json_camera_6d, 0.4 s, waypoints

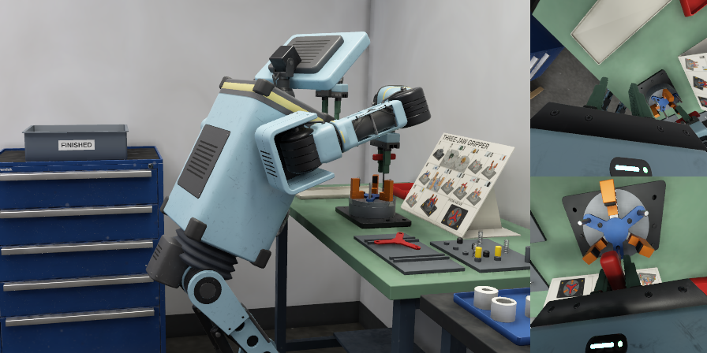R 383 -23 2113, -1 99 17, -32 -16 93, 18. L 238 -214 2372, -1 99 17, 78 12 -62, 38. Base. Camera 487, 1 -99 -17
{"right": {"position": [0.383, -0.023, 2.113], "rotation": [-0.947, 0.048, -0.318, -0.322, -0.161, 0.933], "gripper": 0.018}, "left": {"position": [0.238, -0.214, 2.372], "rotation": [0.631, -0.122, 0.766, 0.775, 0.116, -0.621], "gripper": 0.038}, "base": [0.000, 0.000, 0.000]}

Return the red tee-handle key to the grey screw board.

{"right": {"position": [0.383, -0.023, 2.115], "rotation": [-0.975, 0.031, -0.222, -0.224, -0.165, 0.961], "gripper": 0.014}, "left": {"position": [0.238, -0.214, 2.373], "rotation": [0.631, -0.122, 0.766, 0.775, 0.116, -0.621], "gripper": 0.038}, "base": [0.000, 0.000, 0.000]}
